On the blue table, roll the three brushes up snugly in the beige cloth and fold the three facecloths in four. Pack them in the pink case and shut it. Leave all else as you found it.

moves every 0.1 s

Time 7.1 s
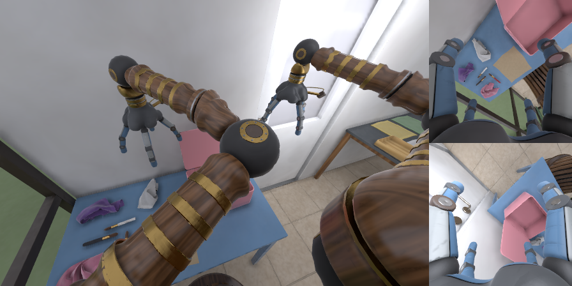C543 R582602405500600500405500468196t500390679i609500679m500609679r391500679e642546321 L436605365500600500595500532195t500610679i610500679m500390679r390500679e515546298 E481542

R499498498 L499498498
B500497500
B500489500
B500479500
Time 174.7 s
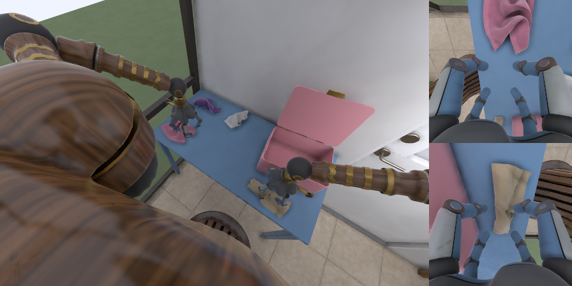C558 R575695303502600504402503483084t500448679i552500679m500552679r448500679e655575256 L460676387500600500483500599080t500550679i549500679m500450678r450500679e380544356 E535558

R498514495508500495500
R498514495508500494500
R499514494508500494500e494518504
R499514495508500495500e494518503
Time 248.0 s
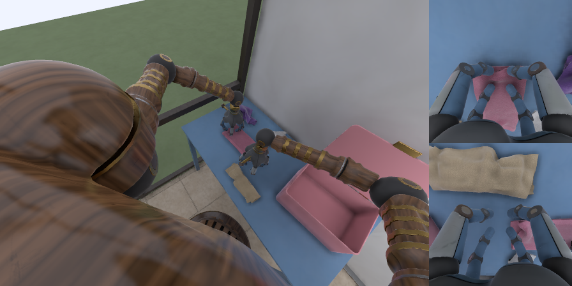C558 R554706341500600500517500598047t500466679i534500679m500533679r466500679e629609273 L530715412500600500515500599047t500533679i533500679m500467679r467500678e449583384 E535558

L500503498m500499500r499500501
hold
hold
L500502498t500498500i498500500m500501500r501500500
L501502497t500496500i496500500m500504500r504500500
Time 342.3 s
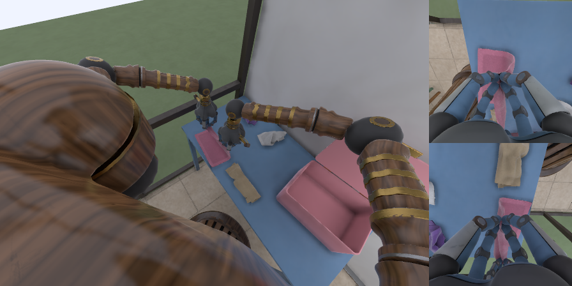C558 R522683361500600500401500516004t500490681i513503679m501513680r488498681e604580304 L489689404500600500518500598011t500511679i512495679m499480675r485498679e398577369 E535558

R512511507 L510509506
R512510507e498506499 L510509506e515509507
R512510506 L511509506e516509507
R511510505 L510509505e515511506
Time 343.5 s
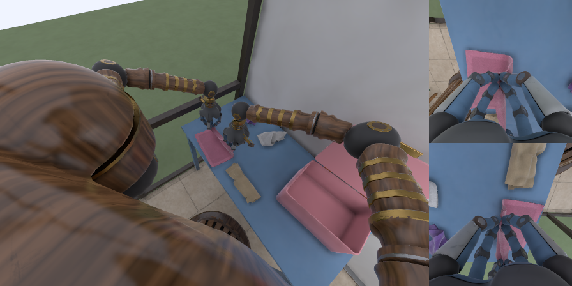C559 R528690365500600500401500516004t500490681i513503679m501513680r488498681e605584303 L494696408500600500518500598011t500511679i512495679m499480675r485498679e405582372 E535558

hold
hold
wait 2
R495501495500501500500 L498499497
R489503492 L495501495500501500500
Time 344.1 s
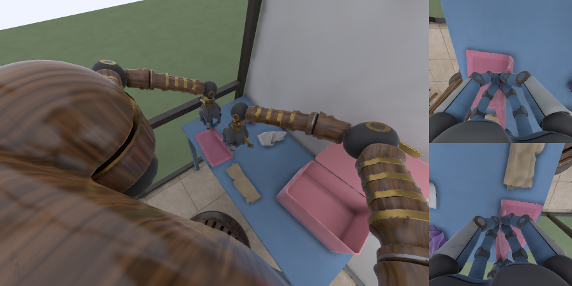C559 R526691364500600500401500517004t500490681i513503679m501513680r488498681e605584303 L493696407500600500518500598011t500511679i512495679m499480675r485498679e405582372 E535558

R486504491500501500500 L493501494
R487503491500502500500 L492501495500501500500
R488504490500502500500 L493501495500501500500
R488504491500502500500e490505503 L494501495500502500500
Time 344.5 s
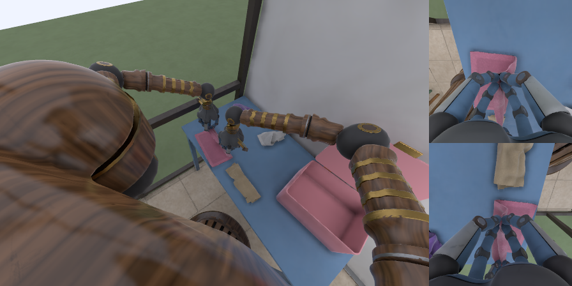C558 R521693361500600500402500519004t500490681i513503679m501513680r488498681e602587304 L490698405500600500520500598011t500511679i512495679m499480675r485498679e402582370 E535558

R487504491e490504503 L493501495
R487504491500501500500e489506503 L493502495
R488505490500502500500 L493502494500501500500
R488504490 L493501494500502500500
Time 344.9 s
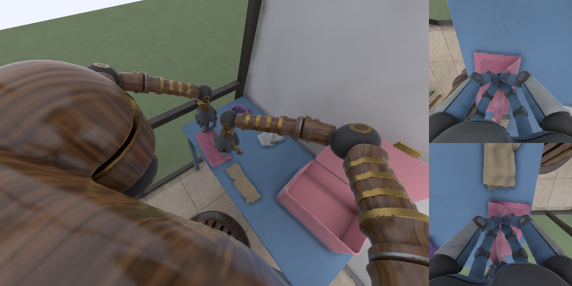C558 R515696357500600500402500522004t500490681i513503679m501513680r488498681e599588305 L487699404500600500522500598011t500511679i512495679m499480675r485498679e400583368 E535558

R488504491500501500500 L493502495
R488505492500502500500 L494503495500502500500
R489508493 L494505495
R489509493500502500500 L494506495501502500500
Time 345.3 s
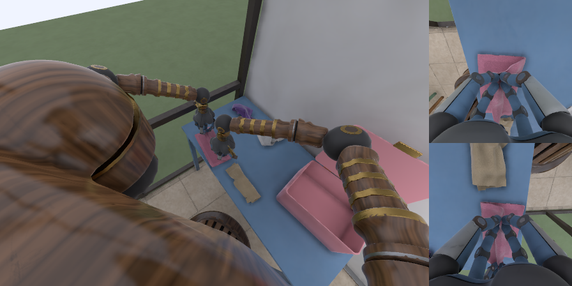C558 R510700355500600500403500524004t500490681i513503679m501513680r488498681e595591306 L484702402500600500524500597011t500511679i512495679m499480675r485498679e398583367 E535558

R489509493501502500500 L494507495501503500500
R490509494501502500500 L494507495500503500500
R490509494500502501500e488507502 L494507495500502500500
R490509494500502501500e488507502 L495507495500502500500
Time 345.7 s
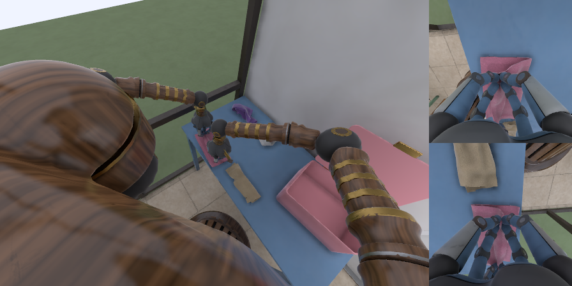C558 R506704353500600500404500527004t500490681i513503679m501513680r488498681e591594306 L482705401500600500528500596011t500511679i512495679m499480675r485498679e396585365 E535558

R489509493500502500500 L495507495500502500500
R489509492500502500500 L494507495500502500500
R490509494501502500500 L494506495500503500500
R491508494501502500500 L494506495
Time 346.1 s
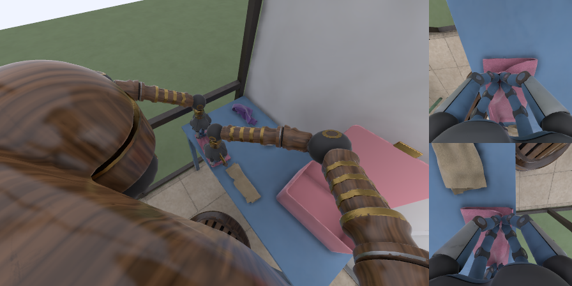C558 R500709350500600500405500530004t500490681i513503679m501513680r488498681e587597306 L479710399500600500532500595011t500511679i512495679m499480675r485498679e395587364 E535558

R494504495
R498500498
hold
hold
R500501498 L499501499
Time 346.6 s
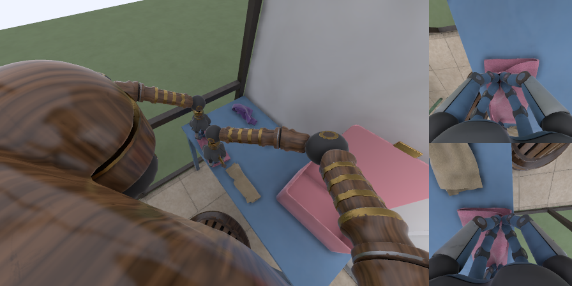C558 R499710350500600500405500531004t500490681i513503679m501513680r488498681e586599306 L478711399500600500532500595011t500511679i512495679m499480675r485498679e394587364 E535558

R500503497 L498503499
R499504497 L498504499500501500500
R499503497 L498503499
R500502498
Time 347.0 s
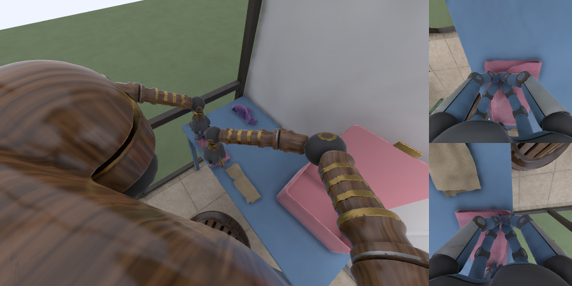C558 R499712349500600500405500531004t500490681i513503679m501513680r488498681e585600306 L478713399500600499533500594011t500511679i512495679m499480675r485498679e395588363 E535558

hold
hold
hold
R500498497t500509495i490497494m499489494r513502492 L499498499t500495496i490505494m501501500r509502494
Rt500494500i501497497m499501497r499502497 L498498499t500506499i503505498m501495502r498502498
